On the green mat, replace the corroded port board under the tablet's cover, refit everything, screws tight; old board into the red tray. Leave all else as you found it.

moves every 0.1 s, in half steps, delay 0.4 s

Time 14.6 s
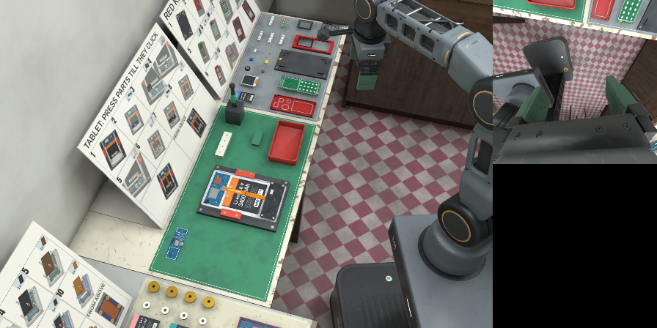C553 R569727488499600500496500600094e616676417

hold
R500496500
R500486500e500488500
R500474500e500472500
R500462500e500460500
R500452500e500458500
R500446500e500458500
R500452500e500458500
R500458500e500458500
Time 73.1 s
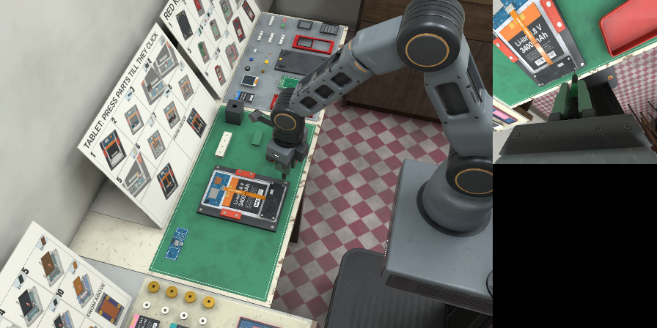C553 R523760442499600500537501593013e576646425

R500506500500380500500
R500506500500380502500
R500506500500380502500
R500506500500380500500
R500506500502380500500
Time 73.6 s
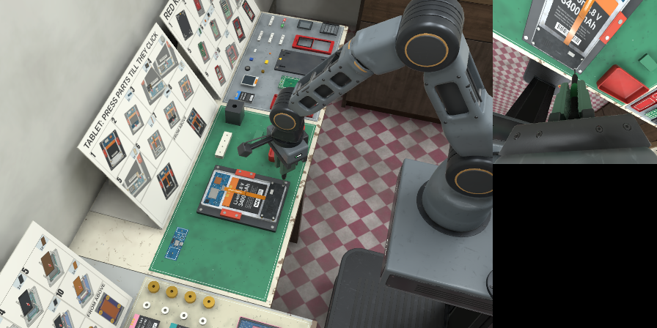C553 R523760443499600499435500576013e576646425

R500506498502380500500
R500506500500380500500
R500504500500388500500
R500498500500430500500
R502492500500480500500
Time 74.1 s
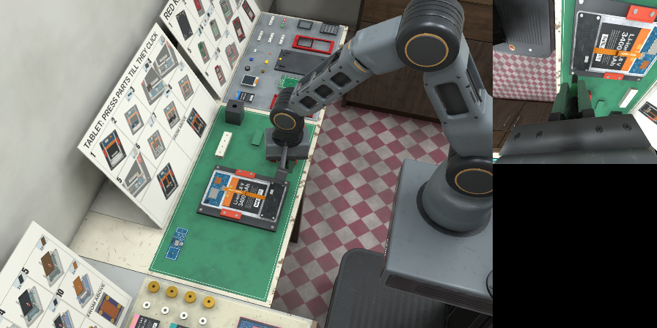C553 R523760442499600500403499478013e576646425

R502492500500542500500
R500496500500592500500
R498498500500614500500
R500500500498618500500
R502500500498618500500
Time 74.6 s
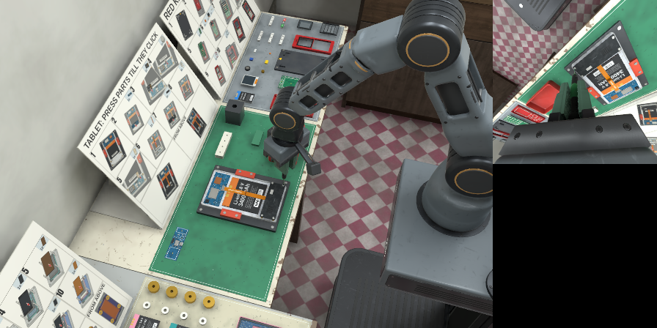C553 R523759442499600500419499442013e577645425

R500500500500618500500
R500500500500618498500
R500500500498618499500
R500500500498618500500
R500500500500618500500
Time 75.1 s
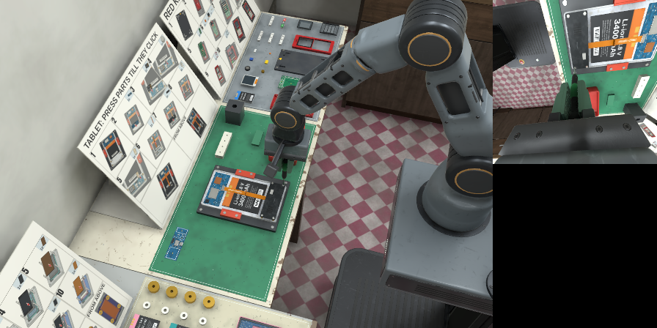C553 R523759442499600500410499543013e577645425

R500500498500618500500
R500502500500618500500
R500502500498618499500
R500500500498618499500
R500500500500620500500
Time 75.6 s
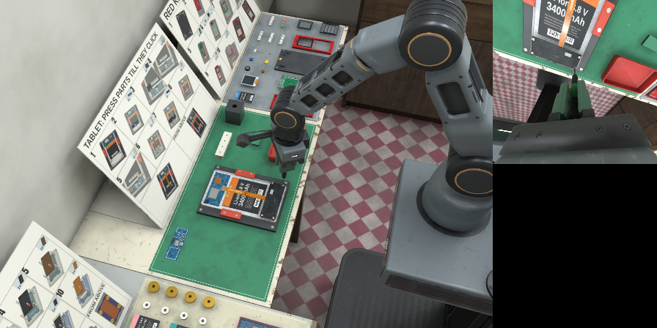C553 R523759442499600500496500600013e577645425

R500500500500618500500
R500500500500618500500
R498500500498620500500
R500500500498620500500
R500500500500618500500
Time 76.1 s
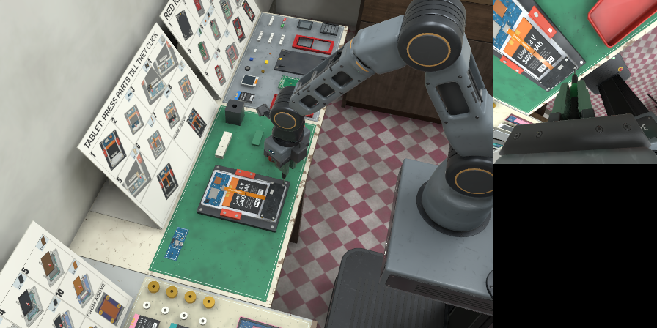C553 R523759442499600499586501550013e577645425

R500500500500618498500
R500502500500610500500
R500502500500572500500
R500500500
hold
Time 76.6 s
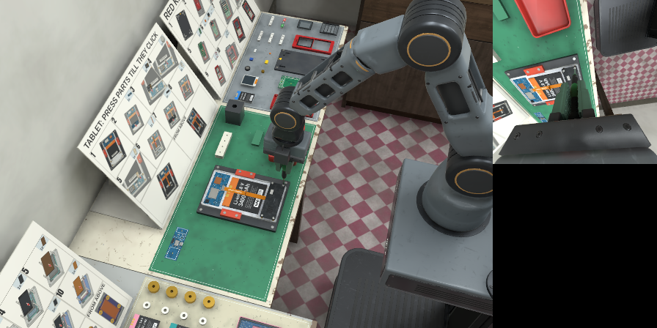C553 R523759442499600499585500447013e577645425

R500500500500500500500
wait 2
R500504500
R500508500500492500500
R500508500500452500500
R500504500500408500500
R500504500500386500500
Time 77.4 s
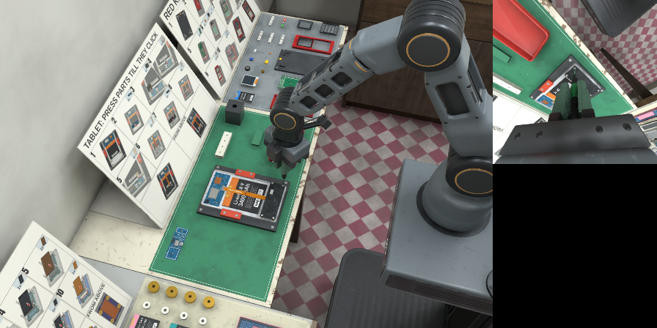C553 R523759442499600500564500423013e576646425

R500504500500380500500
R500504500500380500500
R500504500500380500500
R502504500500380502500
R502504500500380502500
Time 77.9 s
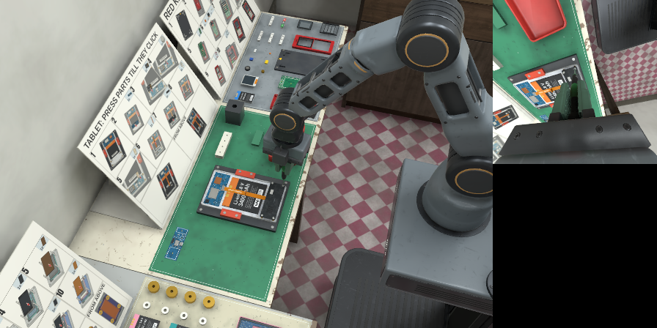C553 R523760442499600499598501478013e576646425

R500504500502380500500
R500504500502380500500
R500504500500380500500
R500504500500380500500
R500504500500380500500
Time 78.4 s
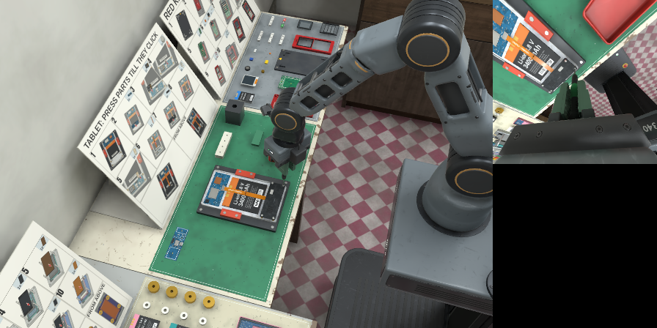C553 R524760442499600499565501576013e576646425

R500506500500380500500
R500504500500380500500
R500504498502380500500
R500504498500380502500
R500504500500380500500
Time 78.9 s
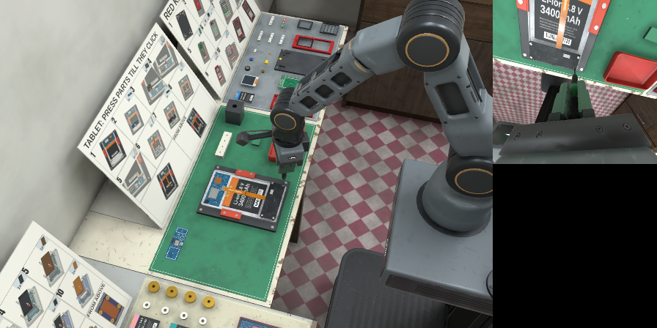C553 R523760442499600499463500593013e576646425

R500504500500380500500
R500504498500380500500
R500504500500380500500
R500504500500388500500
R502498500500428500500
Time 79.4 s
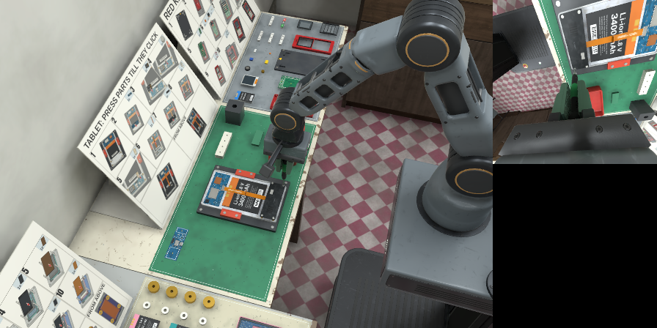C553 R523760443499600500401499510013e576646425

R502492500500480500500
R502492500500542500500
R500494500500590500500
R498498500498614500500
R498498500498618500500
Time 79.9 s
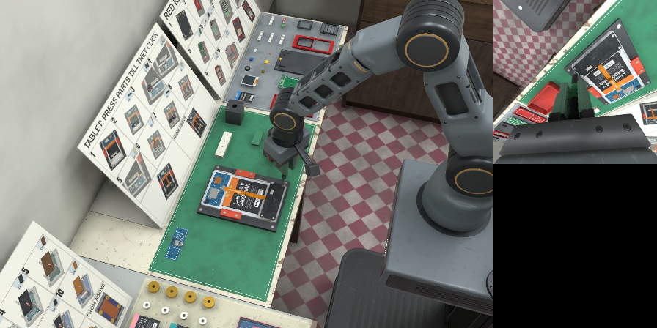C553 R523760442499600500427499432013e577645425

R500500500500618498500
R502500500500618498500
R500502498500618500500
R500500500500618500500
R500500500498618500500
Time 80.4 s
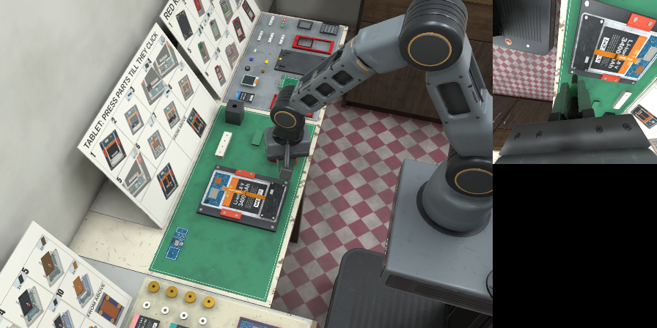C553 R523759442499600499401499512013e577645425

R500500500498620500500
R500502500500620498500
R500500500500618498500
R500500500500618500500
R502500500500620500500
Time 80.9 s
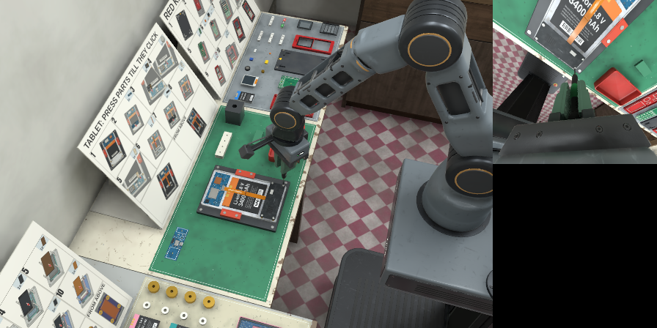C553 R523759442499600499464500593013e577645425

R500502498498618500500
R500500498498618500500
R500500500500618500500
R500500502500618500500
R498500500500618500500
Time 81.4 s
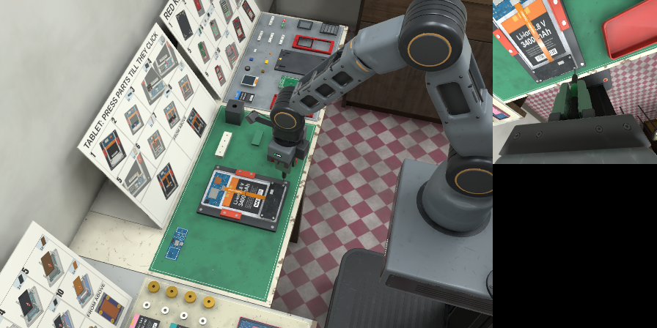C553 R523759442499600500566501575013e577645425

R498500500498620500500
R500500500498620500500
R500502502500612500500
R500500500500570500500
R500500500500526500500
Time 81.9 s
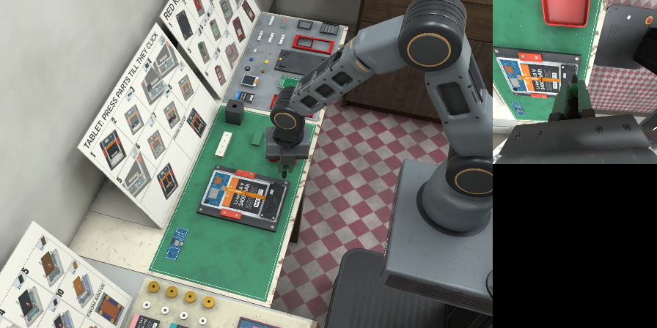C553 R523759442499600500597501477013e577645425

R500500500
hold
hold
R500504500
R500510500500492500500
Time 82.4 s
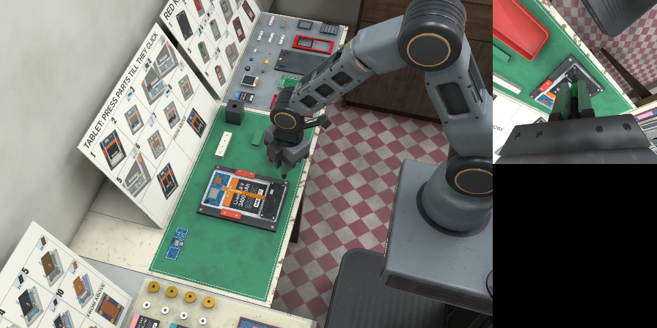C553 R523759442499600500564500423013e577645425

R500508498500452500500
R500504498500408500500
R500504500500386500500
R500504500500382500500
R500504500500380500500
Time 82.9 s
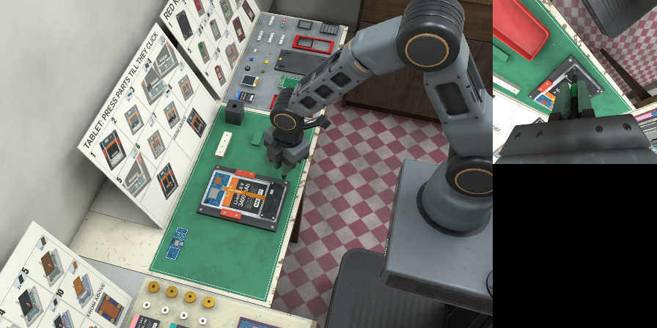C553 R523760442499600500574500433013e576646425

R500504500500380500500
R500504500500380500500
R500504500500380502500
R500504500500380502500
R500504500500380500500
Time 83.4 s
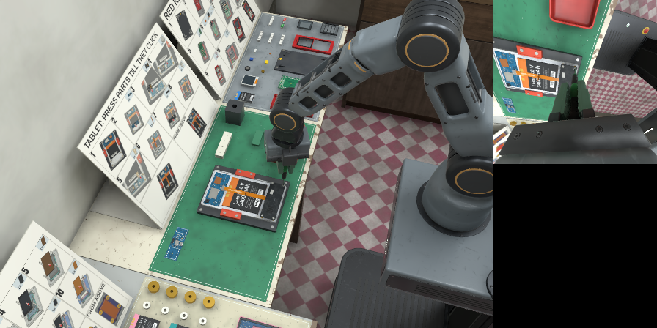C553 R523760442500600499595501532013e576646425

R500504498500380500500
R500504498500380502500
R500504500500380502500
R500504500500380500500
R500504500500380500500
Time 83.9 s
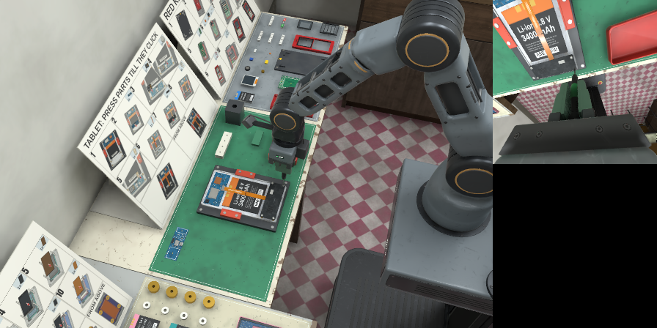C553 R523760442500600499516501599013e576646425

R500504498500380500500
R500504498500380500500
R500504498500380500500
R500504498500380500500
R500504498500380500500
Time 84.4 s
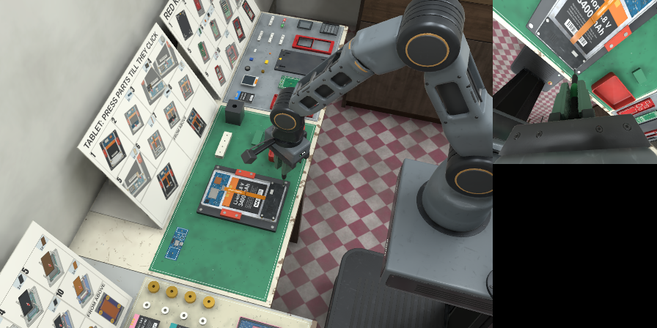C553 R523760442499600500420500560013e576646425

R500504498498380500500
R500504500498388500500
R500498500498428500500
R501492498500480500500
R501492498500542500500
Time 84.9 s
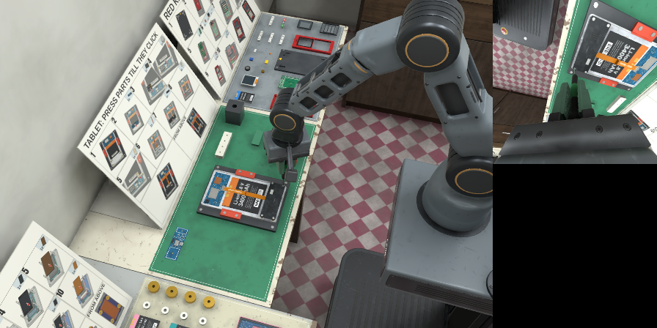C553 R523760442499600500409500457013e576646425

R500494500500590500500
R500498502498614500500
R500500502498618500500
R500500500500618500500
R500500500500618498500
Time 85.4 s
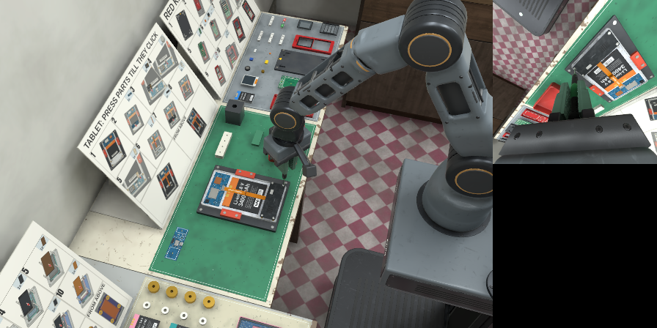C553 R523759442499600500409499459013e577645425

R500500500500618498500
R500500500500618500500
R500500500500618500500
R500500498498618500500
R500502498498620500500
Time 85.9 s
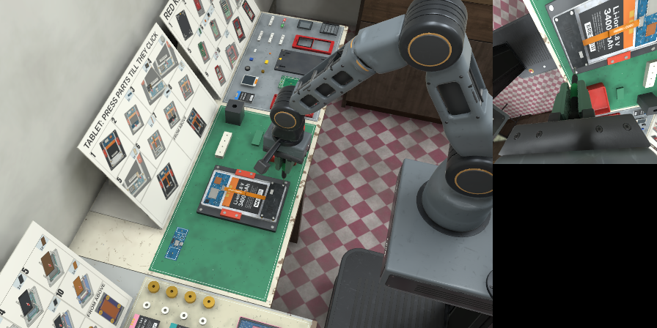C553 R523759442499600499421500561013e577645425

R500502500500620500500
R500500500500618498500
R500500500498618500500
R500500500498618500500
R500500500500618500500
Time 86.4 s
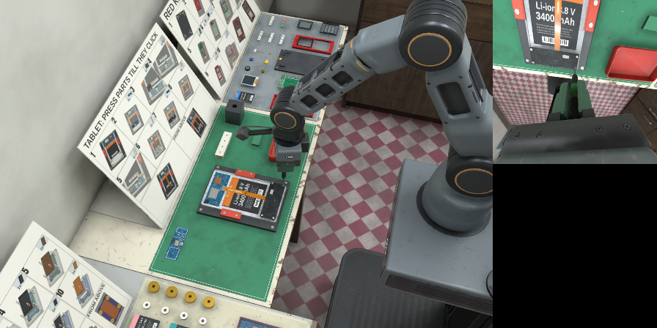C553 R523759442499600500518500598013e577645425

R500500500500620500500
R500500500498620500500
R500500500498618500500
R498500500500618500500
R500502500500618498500
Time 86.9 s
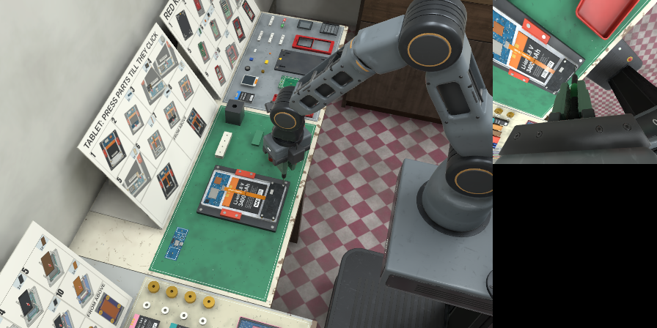C553 R523759442499600500595501530013e577645425

R500500500498610500500
R500500500500570500500
R500500500500528500500
hold
hold
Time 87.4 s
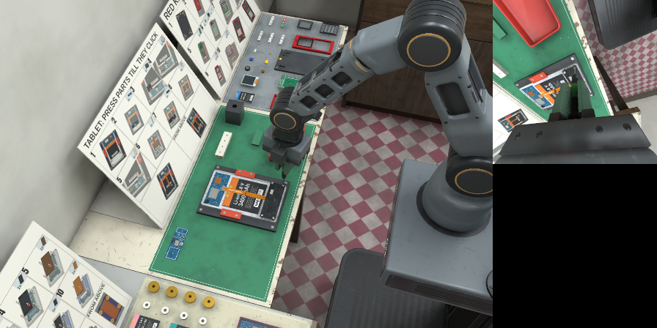C553 R523759442499600499573500431013e577645425

hold
R500502500
R500506500
R500508500500492500500
R502506500500454500500
R502506500500412500500
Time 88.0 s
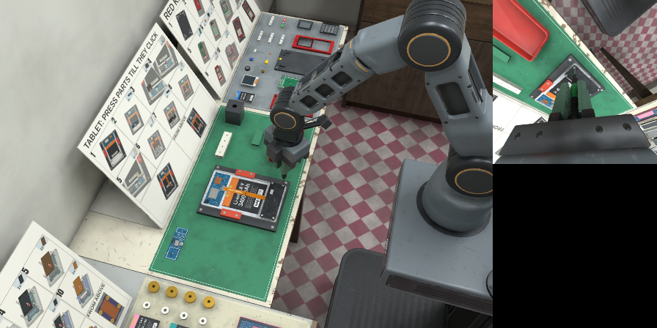C553 R523759442499600499564500423013e577645425

R500506500500390500500
R500506500500386500500
R500506500502384500500
R500506500502384500500
R500506500500384500500
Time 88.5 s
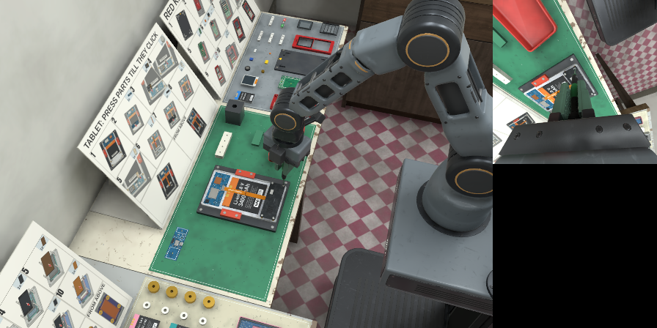C553 R523760442499600499590501456013e576646425

R500506500500386500500
R500506500500386500500
R500506500500384502500
R500506500500384500500
R500506500500386500500
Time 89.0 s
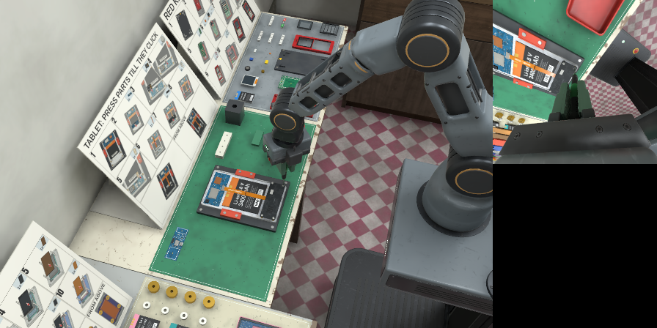C553 R523760442499600499583501555013e576646425

R500506500502386500500
R502506500500384502500
R502506500500384502500
R500506500500386500500
R500506500502386500500
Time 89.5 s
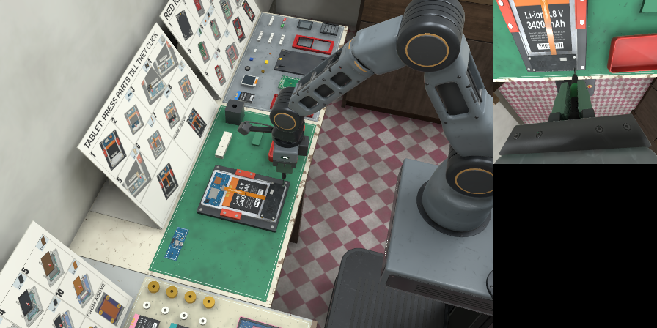C553 R523760442499600499495501600013e576646425

R500506500502384500500
R500506500500384500500
R500506500500392500500
R500506500500432500500
R501506498500474500500
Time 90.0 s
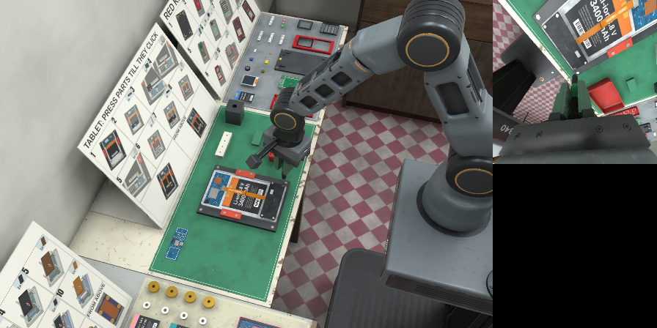C553 R523760442499600500411499546013e576646425

hold
R502506500500498500500
R500504500
R500498500500496498500
R500492498500498498500
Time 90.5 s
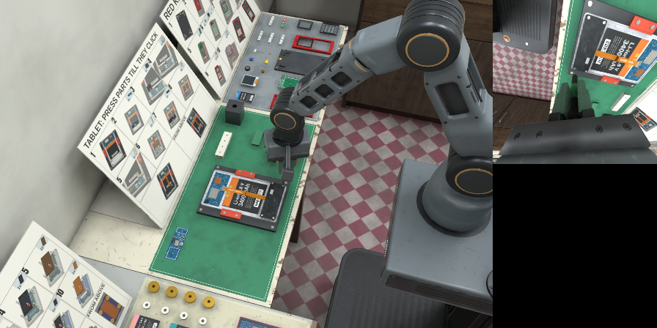C553 R523760442499600499401499485013e576646425

R498488490500532500500
R497488482500574500500
R494492477500602500500
R491494473498612500500
R491498471498616500500
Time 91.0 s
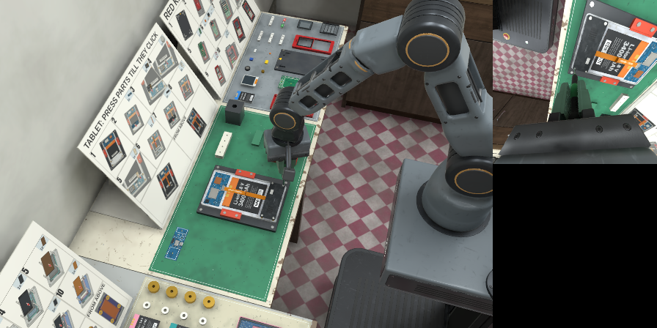C553 R523759442499600499401499486013e577645424

R493498471498616499500
R493498471498618499500
R493498471500618500500
R493498473500618500500
R493498473498618500500
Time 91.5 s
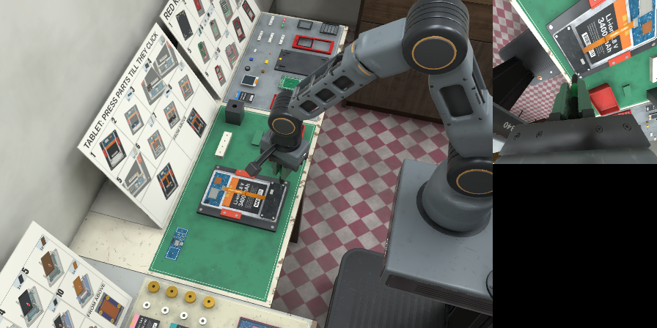C553 R521757435499600499432500573013e577644421

R491498471498618500500
R491498471498618500500
R493498471500618498500
R493498473498618499500
R491498473498618500500
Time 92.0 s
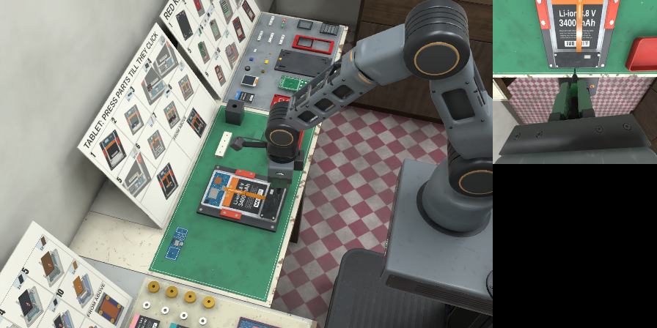C553 R519757428499600499532501595013e576644418

R492500475500616500500
R496502483500618500500
R498504492498616500500
R500506500498606500500
R500506502500590500500
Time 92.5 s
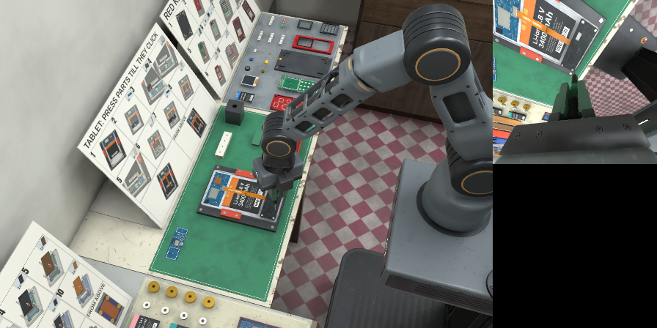C553 R517756421499600499599501516013e575645415

R500504500500562500500
R500502500500536500500
R500500500500516500500
R500500500
hold
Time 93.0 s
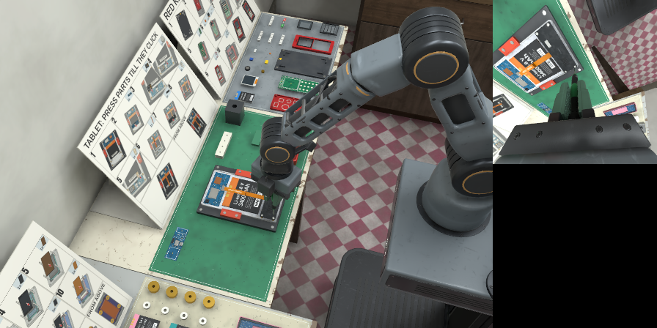C553 R516757419499600499572500430013e575645415

hold
hold
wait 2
R500506500
R500512500500502498500
R500512500
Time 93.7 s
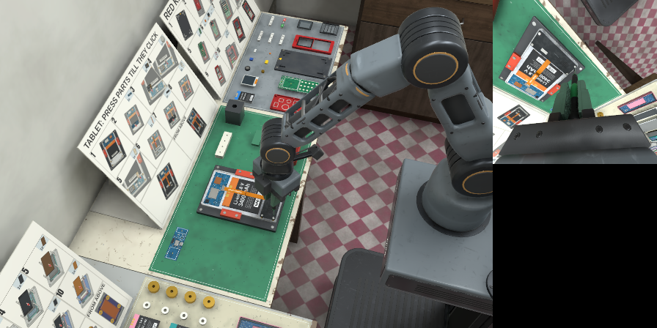C553 R516758419499600499564500423013e574645415

R500508500
R500506500
R500508500500492500500
R500506500500456500500
R500504500500426500500
R500504500500442500500
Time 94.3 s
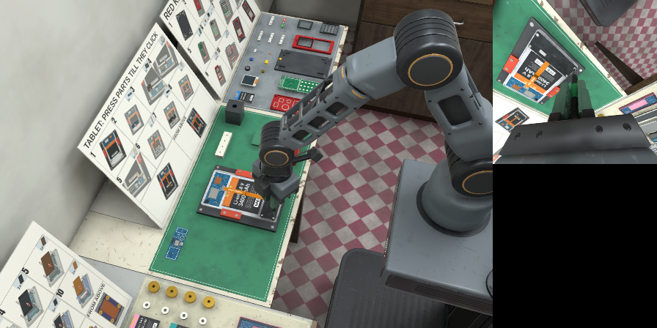C553 R516760419500600499563500423013e573647415

R500504500500476500500
hold
hold
hold
R500506500500450500500
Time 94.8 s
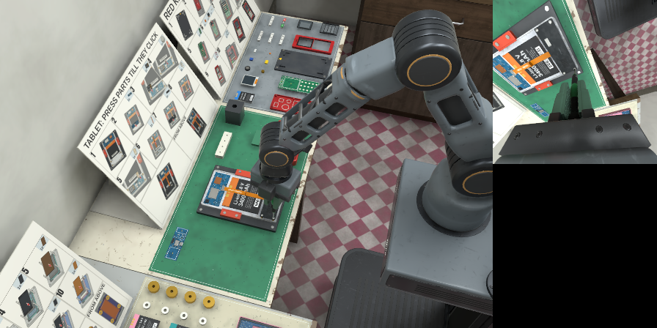C553 R516760419500600499587500451013e572647415

R502506500500402500500
R502506500500380500500
R500506500500380500500
R500506500500378500500
R500506500500378500500
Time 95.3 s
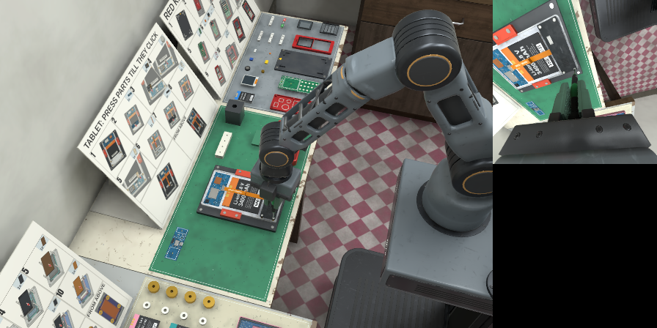C553 R516760419500600499597500474013e572647415

R500506500500380500500
R500506500500380500500
R500506500500380500500
R500506500500378500500
R500506500500378500500
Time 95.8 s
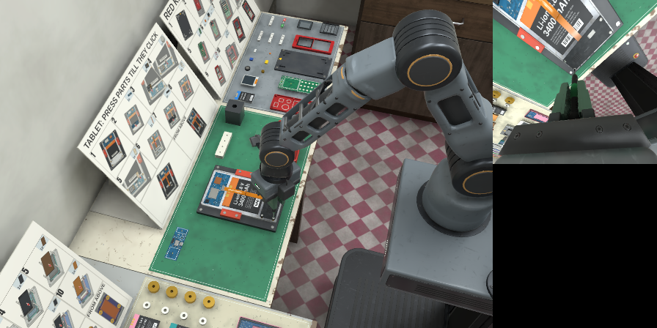C553 R517760419500600499568501574013e572647415

R500506500500378500500
R500506500500378500500
R500506500500378500500
R500506500498380500500
R500506500498380500500
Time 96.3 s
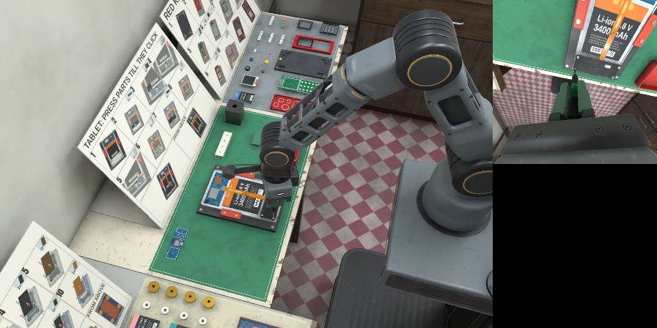C553 R517760419500600500465500594013e572647415

R500506500500380500500
R500506498500380502500
R500506498500378500500
R500504500500386500500
R500498500500428500500
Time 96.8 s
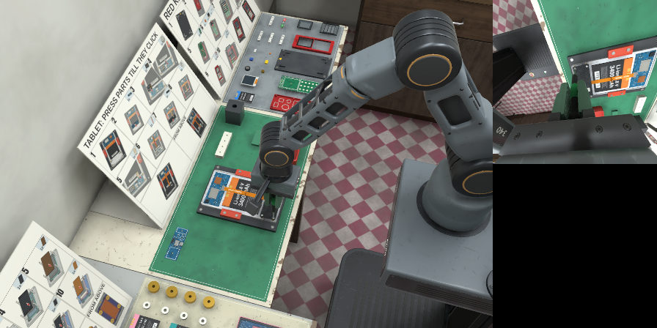C553 R516760419500600499401500512013e572647415

R502492500498480500500
R502492500500542500500
R500494500500592500500
R500498500500614500500
R500500500500618500500
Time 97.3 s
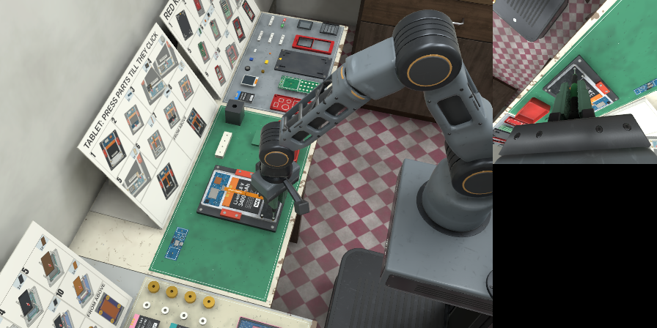C553 R516760419500600500427500432013e573646415

R500502500500618500500
R500500500500618500500
R500500500500618498500
R500500500498618499500
R500502500500618500500
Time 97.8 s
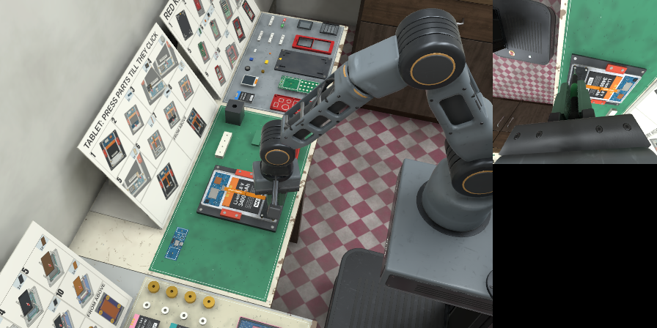C553 R517759419499600500401500512013e573646415

R500500500500618500500
R500500498500620500500
R500500500500620500500
R500500500500618500500
R500500500500618500500
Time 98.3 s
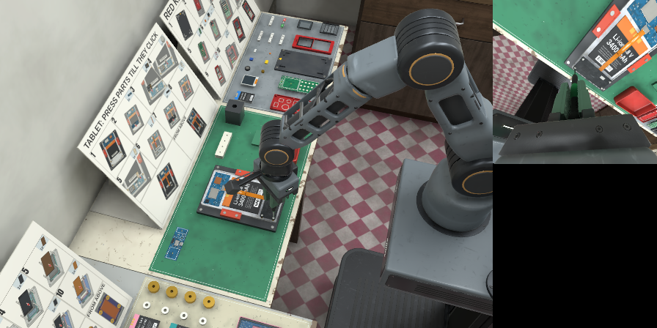C553 R517759419500600500464500593013e573646415

R500500500500618500500
R500502500500618500500
R500500500498618500500
R500500500498620500500
R500500500500620500500
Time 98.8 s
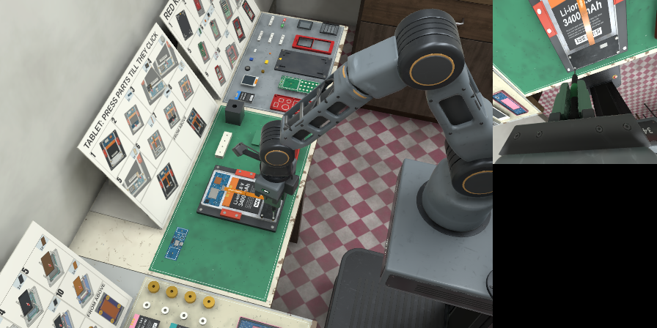C553 R516759419500600500566500575013e573646415

R500502500500618500500
R500500500500618500500
R500500500500610500500
R500500500500570500500
R500500500500526500500
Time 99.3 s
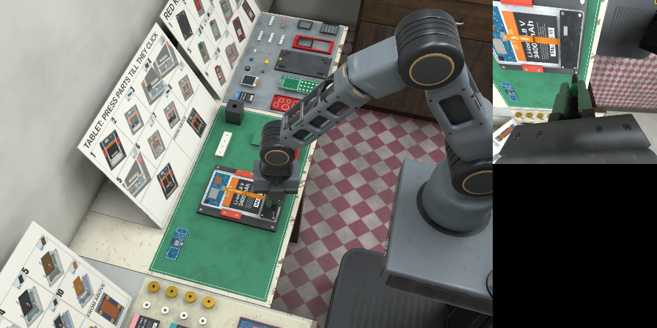C553 R516759419500600499597500476013e573646415

hold
R500500500500500500500
hold
R500506500
R500510500500492500500
